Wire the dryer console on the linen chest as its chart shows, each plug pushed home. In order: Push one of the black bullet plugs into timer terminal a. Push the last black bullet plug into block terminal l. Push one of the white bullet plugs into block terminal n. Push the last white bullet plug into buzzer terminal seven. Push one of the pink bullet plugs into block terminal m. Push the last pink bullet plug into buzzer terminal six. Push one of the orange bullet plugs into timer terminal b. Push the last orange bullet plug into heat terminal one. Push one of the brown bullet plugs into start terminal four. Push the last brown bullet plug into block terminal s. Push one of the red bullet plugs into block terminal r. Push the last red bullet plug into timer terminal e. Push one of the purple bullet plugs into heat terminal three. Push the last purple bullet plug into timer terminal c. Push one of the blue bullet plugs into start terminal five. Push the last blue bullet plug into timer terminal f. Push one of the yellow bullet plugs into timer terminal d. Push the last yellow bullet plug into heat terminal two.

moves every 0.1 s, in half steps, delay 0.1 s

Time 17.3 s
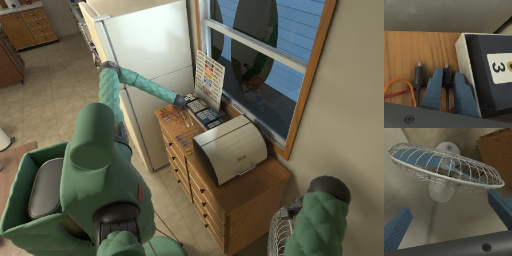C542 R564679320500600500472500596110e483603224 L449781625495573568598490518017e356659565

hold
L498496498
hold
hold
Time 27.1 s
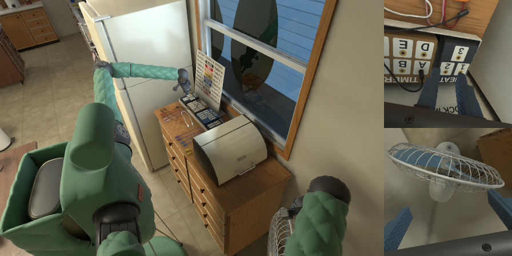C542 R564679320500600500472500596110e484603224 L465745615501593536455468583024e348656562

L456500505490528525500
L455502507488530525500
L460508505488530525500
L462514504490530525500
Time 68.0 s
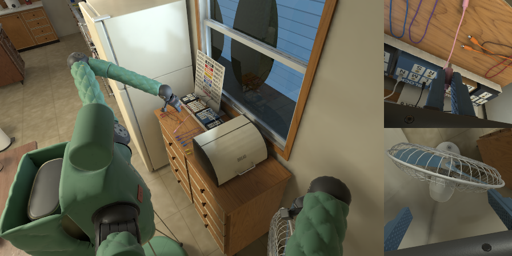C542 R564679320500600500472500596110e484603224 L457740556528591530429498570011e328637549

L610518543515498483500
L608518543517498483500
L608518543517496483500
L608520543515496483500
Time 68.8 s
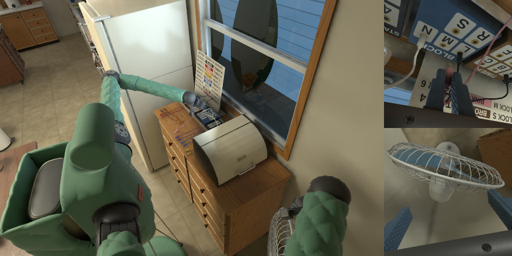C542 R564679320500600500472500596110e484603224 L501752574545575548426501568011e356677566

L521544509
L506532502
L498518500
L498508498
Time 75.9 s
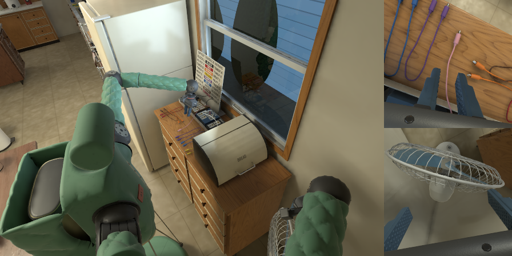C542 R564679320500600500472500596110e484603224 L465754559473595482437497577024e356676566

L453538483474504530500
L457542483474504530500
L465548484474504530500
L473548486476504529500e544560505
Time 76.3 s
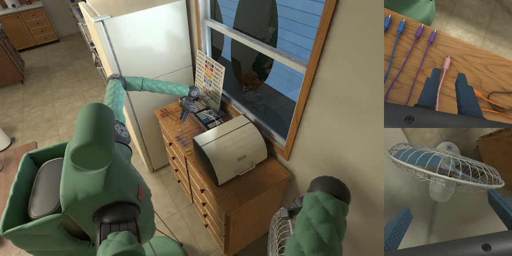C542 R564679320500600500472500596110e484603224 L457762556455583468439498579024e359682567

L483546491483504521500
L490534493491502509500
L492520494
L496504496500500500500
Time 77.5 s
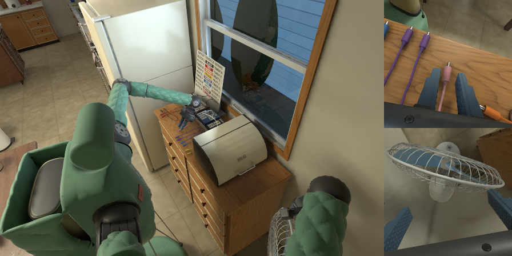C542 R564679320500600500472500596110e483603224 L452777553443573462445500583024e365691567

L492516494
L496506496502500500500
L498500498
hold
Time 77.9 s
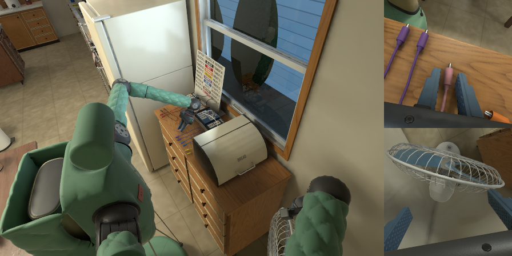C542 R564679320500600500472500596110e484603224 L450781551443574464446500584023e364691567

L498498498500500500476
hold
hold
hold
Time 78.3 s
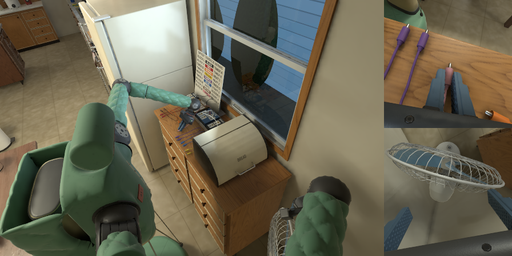C542 R564679320500600500472500596110e484603224 L450781551443574464446500584010e364691567

hold
hold
L498476498502500496500
L502456496507500490500
L518438495513500481500
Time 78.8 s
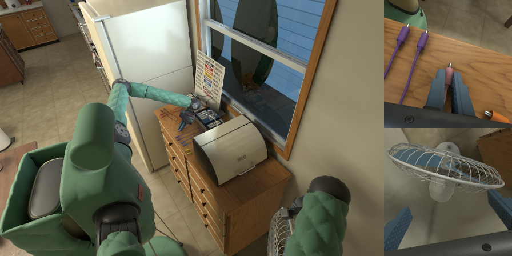C542 R564679320500600500472500596110e484603224 L450780551444574464446500584010e364690567

L535436490518498473500
L553442487520498467500
L565454486520500467500
L573464487520500467500
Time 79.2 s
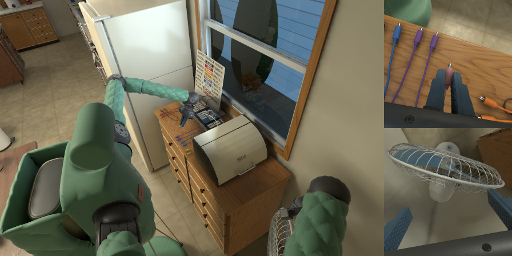C542 R564679320500600500472500596110e483603224 L457769550458587473446500584010e359682567

L577470487520500465500
L577474485522500465500
L577474483522500465500
L575474483522500467500
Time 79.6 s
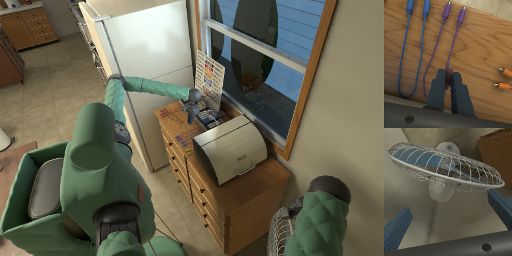C542 R564679320500600500472500596110e484603224 L470763548477596485446500584010e360682567

L577474483520500465500
L579474485522498465500
L577474485522498467500
L579474485522500465500
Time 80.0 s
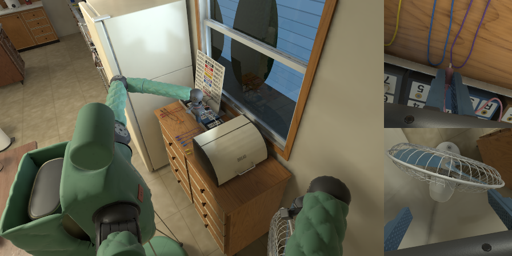C542 R564679320500600500472500596110e484603224 L488758545503600502446500584010e364686568

L577474485522500465500
L577474485522500465500
L577474483522500465500
L579476485522500465500
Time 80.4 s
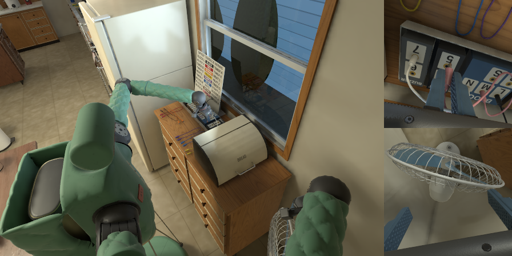C542 R564679320500600500472500596110e484603224 L505753542526595517445500584010e369692568

L577482485522500467500
L575500485522500467500e546552497
L571518484522500467500
L551540489520500469500
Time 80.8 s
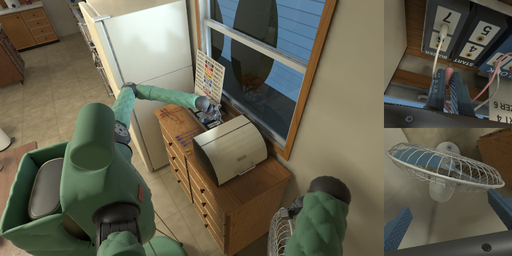C542 R564679320500600500472500596110e483603224 L521751539547583530445500584010e377701568

L526554494516500475500
L506550498509500485500
L498536500504500494500
L496520500
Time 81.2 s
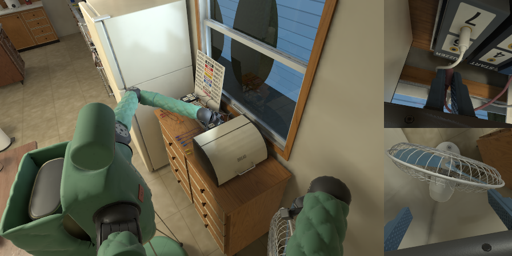C542 R564679320500600500472500596110e483603224 L529760538560570539445501584010e380708566

L498510498
hold
hold
hold
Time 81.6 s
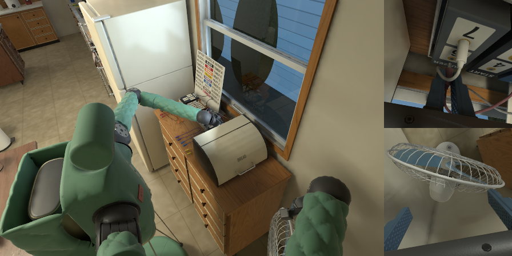C542 R564679320500600500472500596110e483603224 L529763538560569539445501584010e380710566

hold
hold
hold
hold
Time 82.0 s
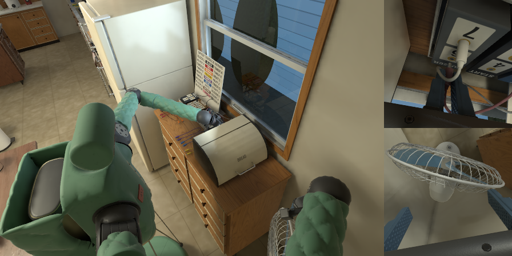C542 R564679320500600500472500596110e483603224 L529763538560570539445501584010e380710566

hold
hold
L498502500500500498500
L498506500500500496500
L498508500
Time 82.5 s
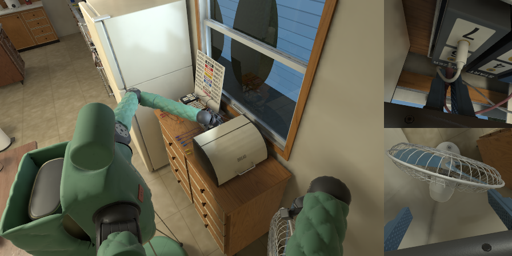C542 R564679320500600500472500596110e483603224 L529764538561569539445501584010e380710566

L498508500
L498510500
L498510498
L498512498
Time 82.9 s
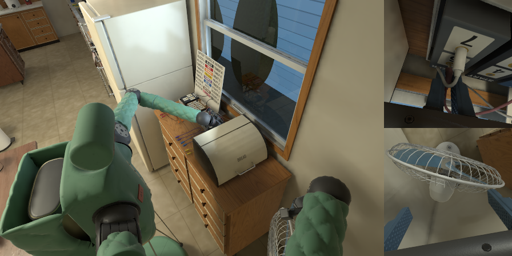C542 R564679320500600500472500596110e483603224 L529766538562568539445501584010e379710566

L500514498
L500518498
L500520498
L500520498
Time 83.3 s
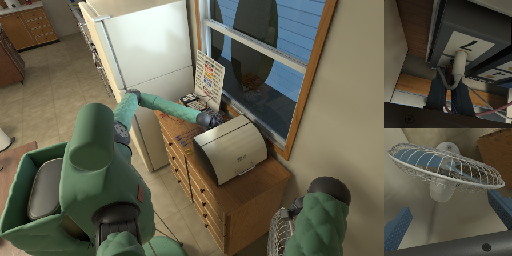C542 R564679320500600500472500596110e484602224 L528767538562568540445501584010e380711566

hold
L498512498
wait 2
L498504498
L498498498
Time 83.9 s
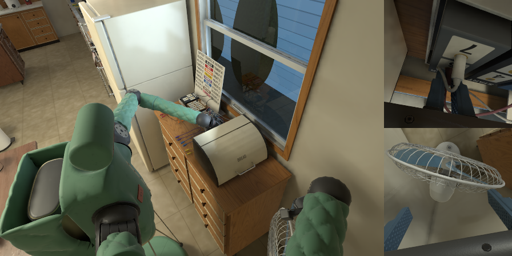C542 R564679320500600500472500596110e484603224 L529768538562567540445501584010e380712565

L498496498
hold
hold
hold
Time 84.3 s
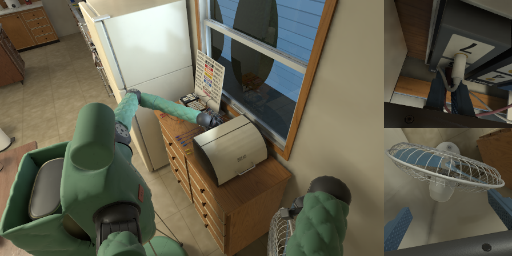C542 R564679320500600500472500596110e484603224 L529768538561569539445501584010e380711566

L498496498500500500514
hold
hold
hold
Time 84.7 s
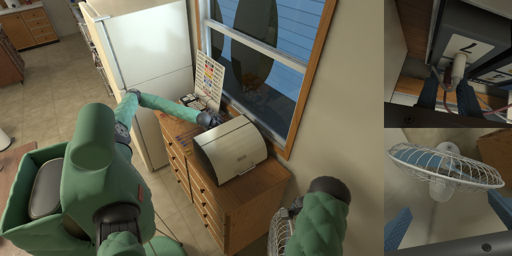C542 R564679320500600500472500596110e483603224 L528767538561569539445501584024e380711566

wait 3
L489480491
L477462485
L465444482490494503500
L459438485480488507500
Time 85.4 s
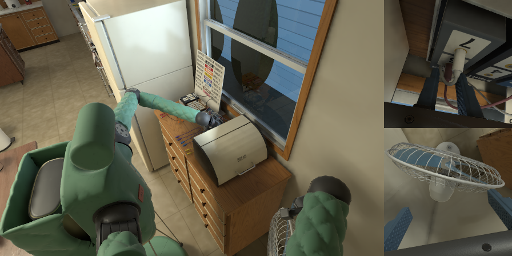C542 R564679320500600500472500596110e483603224 L527764537561569539445501584024e378709566

L456432495471484510500
L458438505469482512500
L451444517467480512500
L446456527467480512500
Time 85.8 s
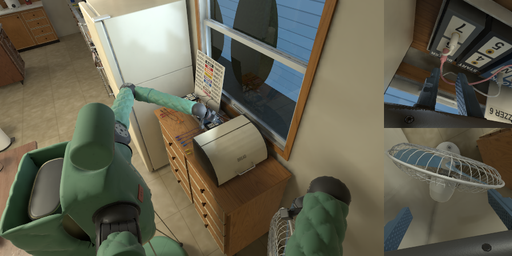C542 R564679320500600500472500596110e483603224 L519753535555577533438510578024e373699568

L440468536467480512500
L436478536467480512500
L433486538467480512500
L436494536469482512500
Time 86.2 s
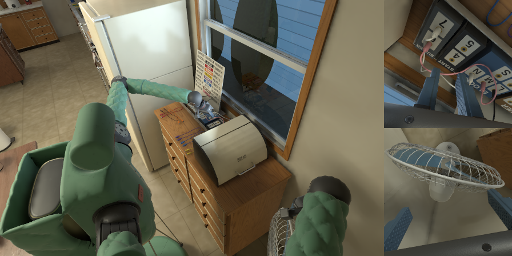C542 R564679320500600500472500596110e483603224 L507745542542588520425522562024e363684568

L435498538469482514500
L436500536467480514500
L436504536467480512500
L436506536469480512500e471460488
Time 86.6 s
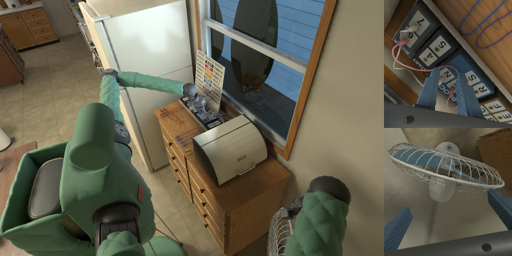C542 R564679320500600500472500596110e484603224 L494745550532595504415527546024e352670565

L434510536467480512500e473468488
L436512534467482512500e477478491
L436514536467482512500
L440518536469482512500
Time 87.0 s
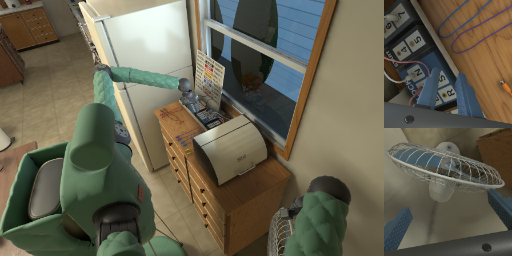C542 R564679320500600500472500596110e484603224 L481748558525596486408528527024e345660562

L438520536469480512500
L438520534467480512500
L438518534467480512500
L438520534467480512500
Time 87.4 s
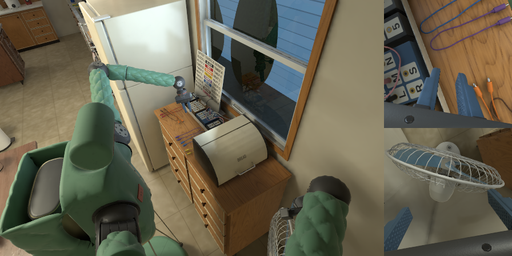C542 R564679320500600500472500596110e484603224 L468752566520592467403524508024e341656560

L440522534469482512500
L440524534469482512500
L444532531469482512500
L450538525469480512500
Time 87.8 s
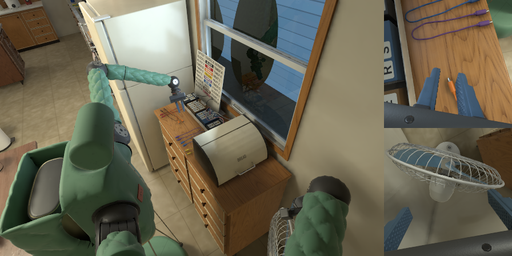C542 R564679320500600500472500596110e484603224 L456757574519584449402515490024e340655560

L461548516469482512500
L474554506473484512500
L488550495481488509500
L497538492492494503500
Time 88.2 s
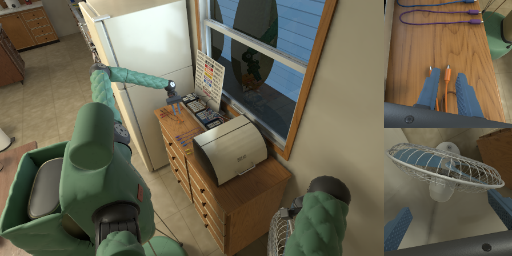C542 R564679320500600500472500596110e484603224 L448767578519573435403503475024e343660562

L499518492
L498504494500500500500
hold
hold
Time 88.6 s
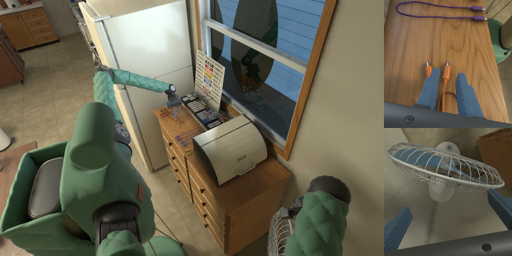C542 R564679320500600500472500596110e484603224 L448773577520571432404501472024e345663562

L502508492500500500494
L503522486
L503530482500498500500
L503528484
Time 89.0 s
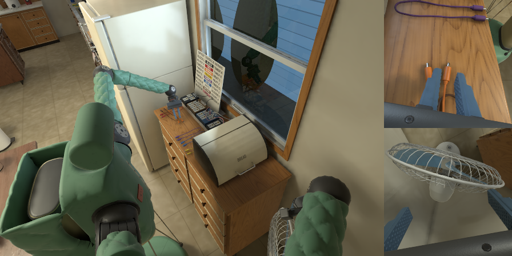C542 R564679320500600500472500596110e484603224 L448775576520571432404500472018e346664563

L503522484
L501514490
L498504494
hold
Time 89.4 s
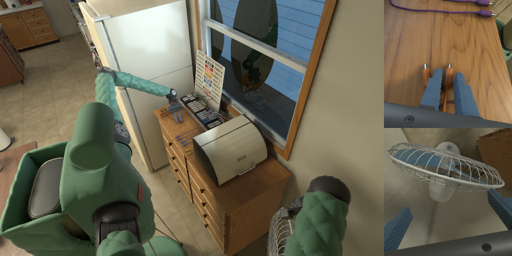C542 R564679320500600500472500596110e484603224 L449781573521571432404500471018e347667563

hold
L500496498500500500482
hold
hold
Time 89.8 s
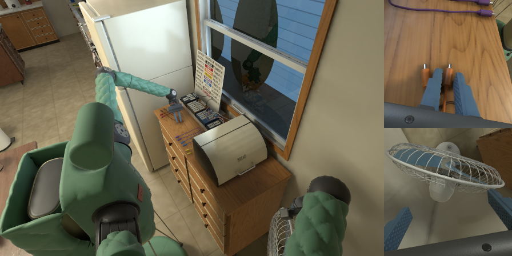C542 R564679320500600500472500596110e484603224 L449781573521571432404500471018e347667563

hold
hold
hold
L496474498502502498500
L496450500504504496500
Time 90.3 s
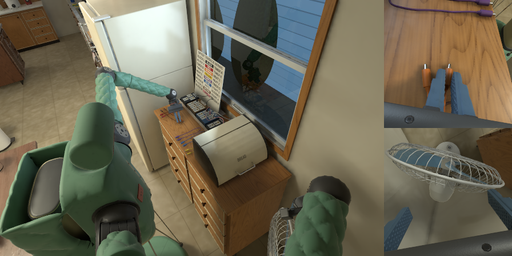C542 R564679320500600500472500596110e484603224 L449781573520571432404500471010e347667564

L492422507510508495500
L487406511515514491500
L481392521519516489500
L477390523519518487500
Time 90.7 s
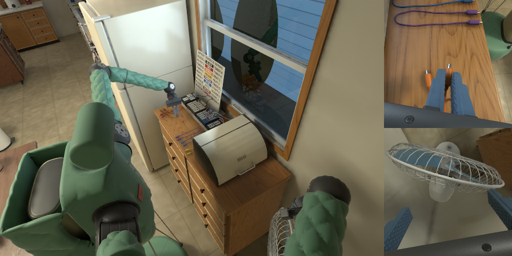C542 R564679320500600500472500596110e484603224 L447765575520575437403507479010e342658561

L476388527519518487500e463456476
L476386529519518487500e462458474
L476388529521518487500e466460474
L476390527521518489500e468462474
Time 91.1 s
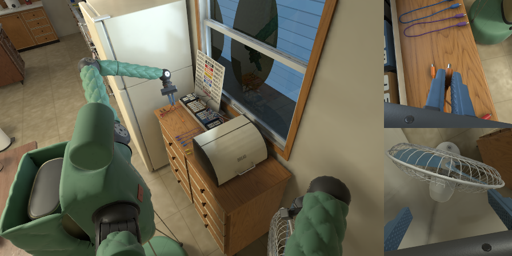C542 R564679320500600500472500596110e484603224 L443745581519581444402517491010e333646555

L476386525521518489500
L476384525519518487500
L477386523519518487500
L477384523519518487500
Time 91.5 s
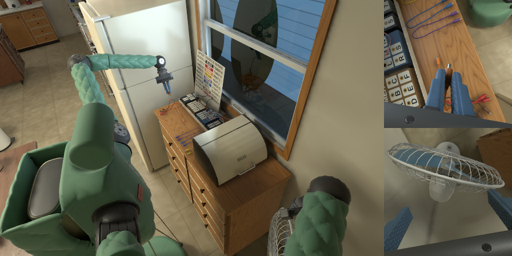C542 R564679320500600500472500596110e484603224 L438720587520587455404527508010e325637548

L479384521521518487500
L481388515521518487500
L489394489519518487500
L499404460519518487500
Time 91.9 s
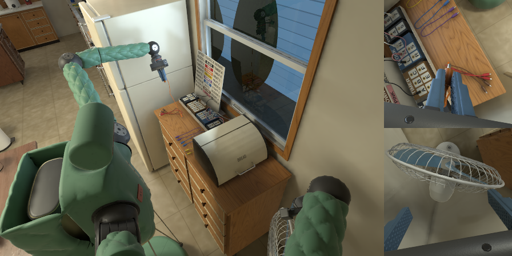C542 R564679320500600500472500596110e484603224 L434697591523591465409533525010e317632541

L513436425519518489500
L522466401519518489500
L529490388519518487500
L531506392519516485500
